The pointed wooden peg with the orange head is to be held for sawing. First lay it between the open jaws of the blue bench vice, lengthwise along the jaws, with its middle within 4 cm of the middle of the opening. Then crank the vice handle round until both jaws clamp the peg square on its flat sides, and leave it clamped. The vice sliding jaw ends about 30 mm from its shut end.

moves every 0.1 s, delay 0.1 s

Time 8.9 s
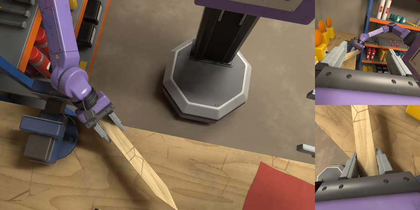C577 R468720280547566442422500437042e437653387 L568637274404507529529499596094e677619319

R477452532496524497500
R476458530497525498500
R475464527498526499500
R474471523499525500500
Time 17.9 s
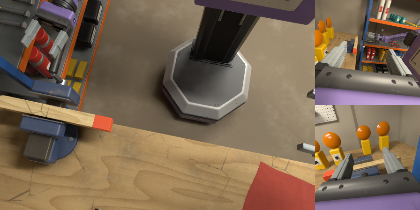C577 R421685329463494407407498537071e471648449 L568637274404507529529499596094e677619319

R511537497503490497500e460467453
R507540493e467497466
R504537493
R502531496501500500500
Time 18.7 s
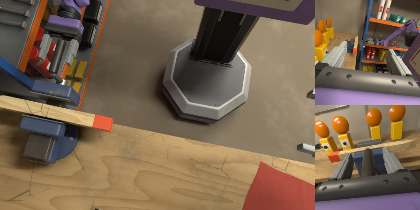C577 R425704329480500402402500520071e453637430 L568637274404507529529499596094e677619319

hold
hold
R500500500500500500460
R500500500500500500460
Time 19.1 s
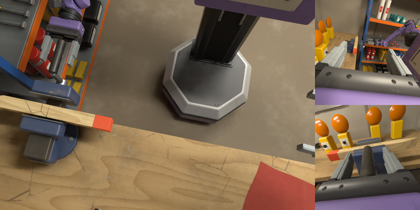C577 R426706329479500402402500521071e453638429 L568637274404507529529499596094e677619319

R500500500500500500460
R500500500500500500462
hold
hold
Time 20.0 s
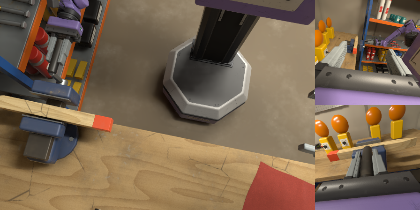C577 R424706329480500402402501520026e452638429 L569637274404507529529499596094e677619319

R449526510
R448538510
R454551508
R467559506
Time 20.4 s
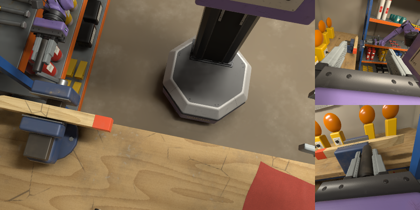C577 R410713332480499402402502520026e448642424 L569637274404507529529499596094e677619319

R482566503
R498568499
R515566496
R530561492
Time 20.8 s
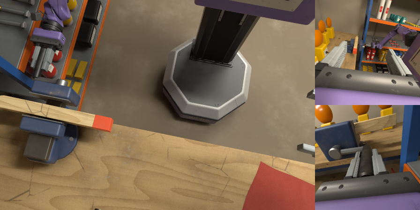C577 R404733333480500402402502520026e440654410 L568637274404507529529499596094e677619319

R545551489
R556538487
R566525485
R569508484
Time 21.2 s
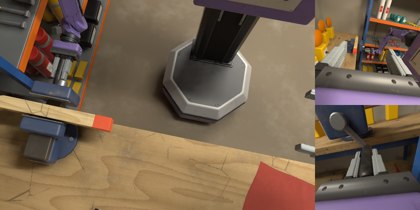C577 R415749330480499402402502520026e438665395 L567637274404507529529499596094e677619319

R571490484
R567474485
R558459486
R548450488
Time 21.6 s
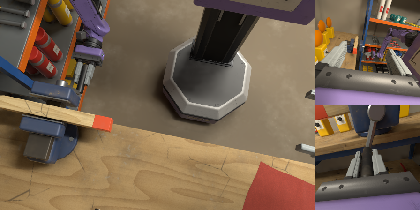C577 R436747326480500402402501520026e438666394 L568637274404507529529499596094e677619319

R533440491e507464550
R520432494e514458556 Le500498500
R503429498e520453559
R486431502e526454558
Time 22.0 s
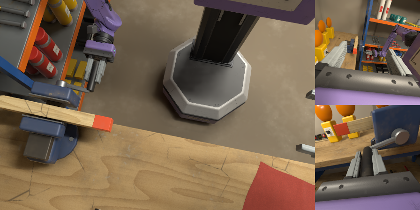C577 R447730323480500402402502520026e440656407 L568637274404507529529499596094e677619319

R470437505e528455549
R456446508
R444460511
R436472513
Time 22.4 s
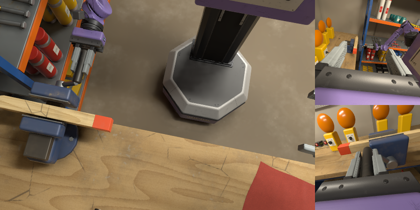C577 R441712324479500402402502521026e448642423 L569637274404507529529499596094e677619319

R432490514
R428506515
R432523514
R438538513
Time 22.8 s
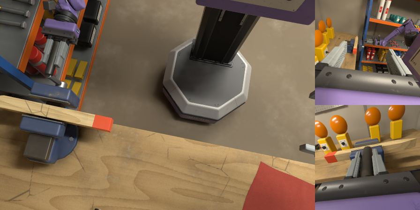C577 R419706328480500402402501520026e450637426 L569637274404507529529499596094e677619319

R450550511
R463558508
R479565504
R494568501
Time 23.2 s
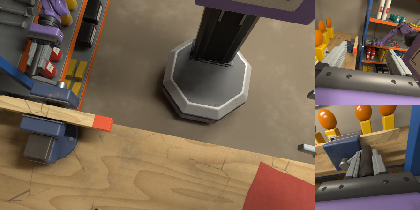C577 R405719331480500402402502520026e443646416 L569637274404507529529499596094e677619319

R512567497
R527563494
R542554491
R554543488
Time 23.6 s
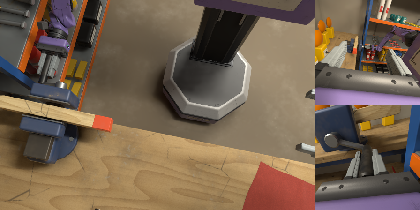C577 R406742330480500402402502520026e439660401 L568637274404507529529499596094e677619319

R564529486
R570513485
R571494484
R566479486
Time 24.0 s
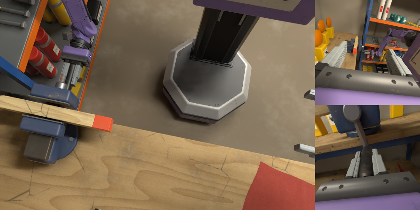C577 R424751326480499402402502520026e439668393 L567637274404507529529499596094e677619319

R557468487
R545464490
R531464493
R522469495
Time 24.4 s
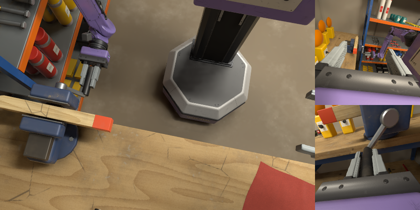C577 R440744323480500402402502520026e438663397 L568637274404507529529499596094e677619319

R512478497
hold
hold
hold
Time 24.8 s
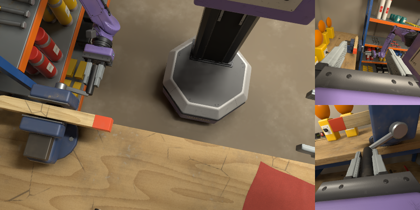C577 R445737322480500402402501520026e439659402 L568637274404507529529499596094e677619319

hold
R502496500
R504490499
R506481499
R506468499e505479522 Le500500500
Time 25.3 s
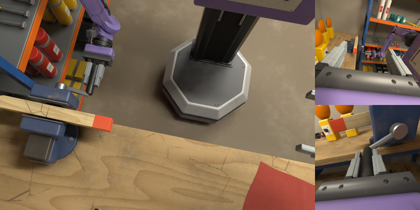C577 R445736321480500402402501520026e439659403 L568637274404507529529499596094e677619319

R503457499
R493447501
R482440503
R466441507
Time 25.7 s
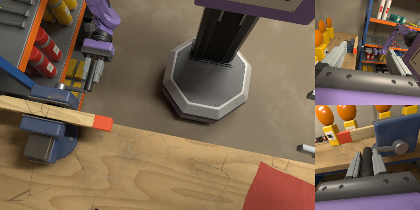C577 R446723321480500402402501520026e441651411 L568637274404507529529499596094e677619319

R453448510
R441462512
R432477514
R429495515
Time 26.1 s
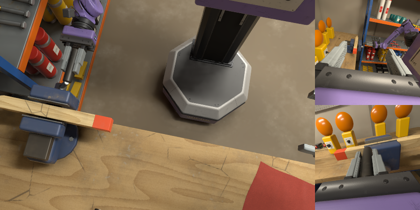C577 R433707323480500402402502520026e448639423 L569637274404507529529499596094e677619319

R427512515
R432530514
R441545512
R455558510
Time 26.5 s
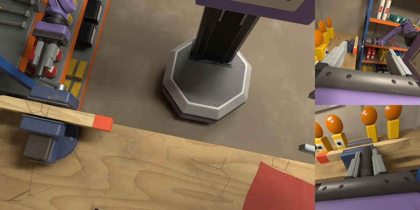C577 R412710327480500402402501520026e447639421 L569637274404507529529499596094e677619319

R470567507
R487571503
R504572499
R523568495
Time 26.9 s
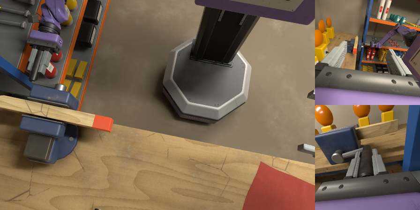C577 R402729329480499402402502520026e440652409 L569637274404507529529499596094e677619319

R539561492
R553548489
R564535487
R571515485
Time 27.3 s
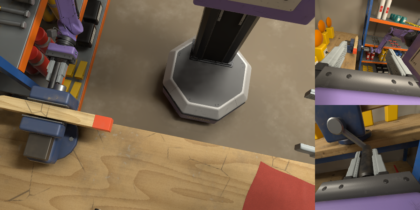C577 R412748327480500402402501520026e438665396 L567637274404507529529499596094e677619319

R574499484
R571480484
R565465486
R553451489
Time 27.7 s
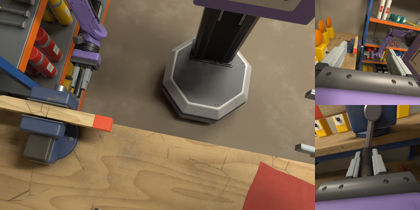C577 R434748322480500402402501520026e439667394 L568637274404507529529499596094e677619319

R539440491
R523432495e507455544 Le500500500
R506428498
R487429502
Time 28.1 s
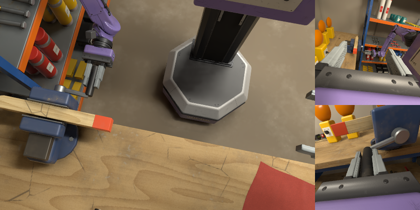C577 R446733319480500402402502520026e439657404 L568637273404507529529499596094e677619319

R471435506 L501500501
R455446510
R444458512
R434474514
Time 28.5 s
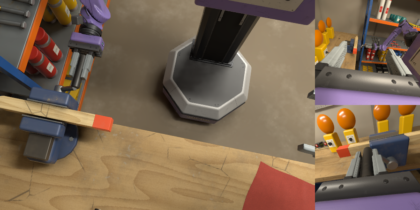C577 R438710320480500402402502520026e445642418 L569637274404507529529499596094e677619319

R429490515
R427509515
R430526515
R439543513
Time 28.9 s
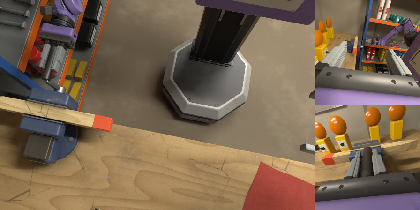C577 R418706324480499402402501520026e447637421 L570637274404507529529499596094e677619319

R450555511
R467565507
R482570504
R500571500
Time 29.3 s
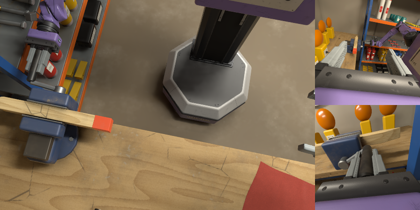C577 R404720327480499402402502520026e442647412 L569637274404507529529499596094e677619319

R518570497
R535563493 L498500499
R550553490
R562539487
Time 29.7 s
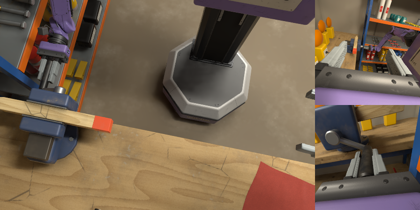C577 R407743326479500402402501521027e438662399 L568637274404507529529499596094e677619319

R571522486
R572502485
R572485485
R561474487
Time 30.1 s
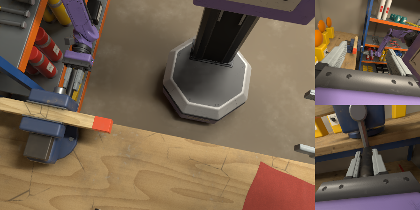C577 R427750321480499402402502520026e439668393 L567637274404507529529499596094e677619319

R548468490
R534468493
R524471495
R516476497 L503500501
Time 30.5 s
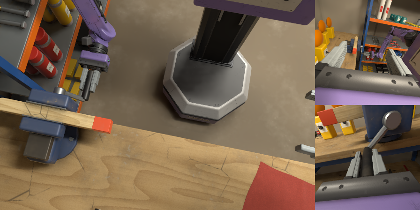C577 R441742318480500402402502520026e438663397 L568637274404507529529499596094e677619319

R510481498 L503500501
R507487499
hold
hold
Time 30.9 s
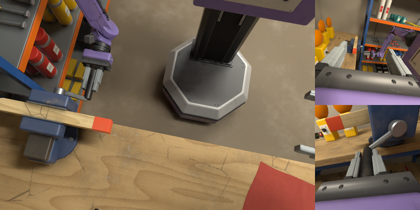C577 R443738318480500402402502520026e438660400 L567637273405507529529499596094e677619319

hold
R502497500
R500501501
R499504501
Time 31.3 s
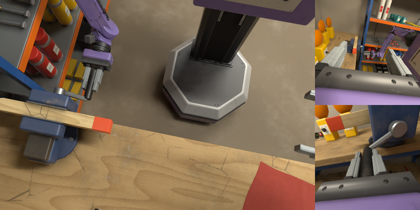C577 R443738318480500402402501520026e438660400 L567637273405507529529499596094e677619319

R498505501
R498505501
hold
hold
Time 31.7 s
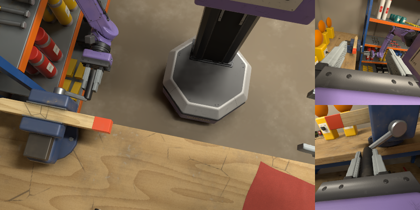C577 R443739318480500402402499520026e438661399 L568637274404507529529499596094e677619319

R500502501
hold
hold
R500501501500500499540
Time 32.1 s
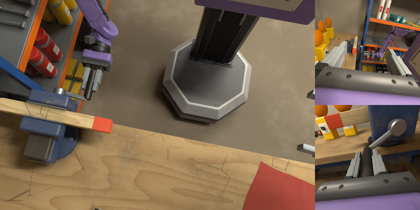C577 R443739318480500402402499520026e438661399 L568637274404507529529499596094e677619319

R500501501500500499540
R500500500500500499524
hold
hold
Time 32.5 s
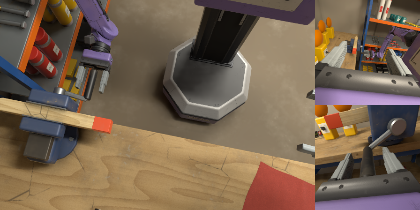C577 R443739318480500402402500520070e438662399 L568637274404507529529499596094e677619319

hold
R500498503
R502495508
R503490516
R505484523
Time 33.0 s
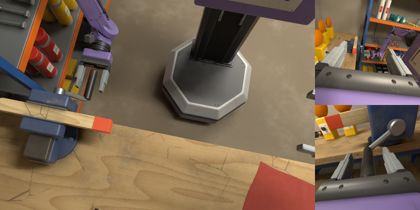C577 R443738319480500402402500520070e438661400 L568637274404507529529499596094e677619319

R507477530
R508472535
R508469536
R508469535
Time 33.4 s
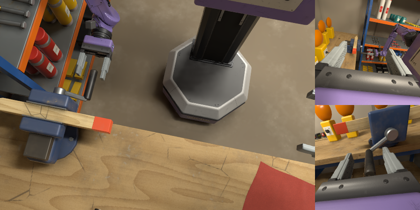C577 R445733327480500402402500520070e440654407 L568637274404507529529499596094e677619319

R507473530
R505479523
R503486514
R501493507
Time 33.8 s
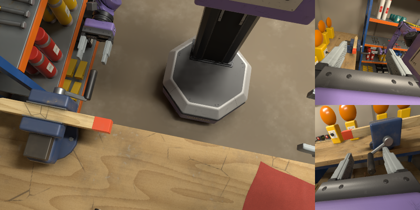C577 R447723338480500402402500520070e444645417 L568637274404507529529499596094e677619319

hold
hold
hold
hold
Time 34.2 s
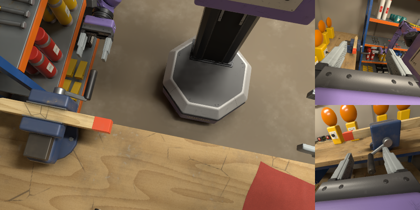C577 R447722339480500402402500520070e445643418 L568637274404507529529499596094e677619319

hold
hold
hold
hold
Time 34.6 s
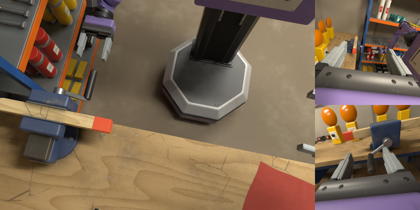C577 R447722339480500402402500520070e445643418 L568637274404507529529499596094e677619319

hold
hold
hold
hold
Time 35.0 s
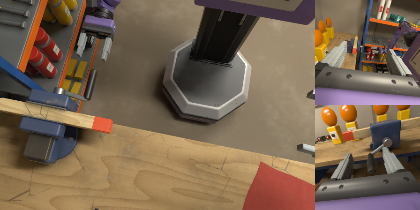C577 R447722339480500402402500520070e445643418 L568637274404507529529499596094e677619319

done
